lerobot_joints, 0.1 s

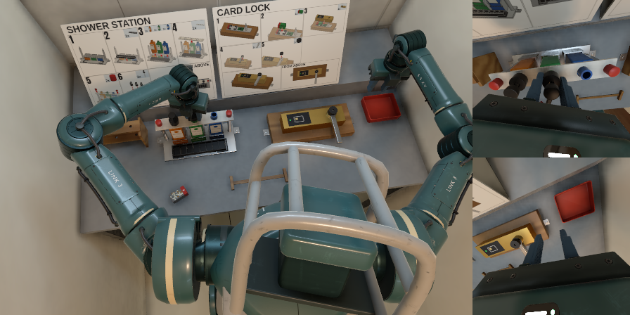R joints 84 44 -83 61 -95 90 17, 581 -357 190, 1 0 -100, 0 -100 0, 34. L joints 102 43 -118 93 -81 70 33, 498 238 155, 0 -1 -100, -21 -98 0, 31. Torso joints 444. Base. Camera 8 100 1089, 35 0 -94, 0 -100 0
{"right_j1.pos": 84.2, "right_j2.pos": 43.6, "right_j3.pos": -83.0, "right_j4.pos": 61.4, "right_j5.pos": -95.3, "right_j6.pos": 90.3, "right_j7.pos": 17.3, "right_grip.pos": 31, "left_j1.pos": 102.4, "left_j2.pos": 43.2, "left_j3.pos": -117.9, "left_j4.pos": 92.6, "left_j5.pos": -81.3, "left_j6.pos": 70.1, "left_j7.pos": 33.5, "left_grip.pos": 28, "t1.pos": 444.1, "forward.pos": 0.0, "left.pos": 0.0, "turn_left.pos": 0.0}

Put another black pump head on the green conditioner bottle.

{"right_j1.pos": 84.2, "right_j2.pos": 43.5, "right_j3.pos": -83.0, "right_j4.pos": 61.4, "right_j5.pos": -95.3, "right_j6.pos": 90.3, "right_j7.pos": 17.3, "right_grip.pos": 31, "left_j1.pos": 101.5, "left_j2.pos": 43.6, "left_j3.pos": -116.7, "left_j4.pos": 92.5, "left_j5.pos": -81.9, "left_j6.pos": 70.8, "left_j7.pos": 19.8, "left_grip.pos": 14, "t1.pos": 444.1, "forward.pos": 0.1, "left.pos": 0.0, "turn_left.pos": 0.0}
